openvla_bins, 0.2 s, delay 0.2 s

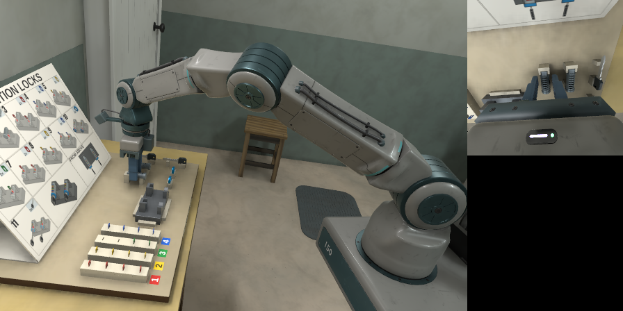R -264 46 938, -13 87 47, 2 -47 88, 28. Base. Camera 1390, 14 -87 -47

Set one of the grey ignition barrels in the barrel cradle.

128 129 128 128 128 128 0 128 128 128
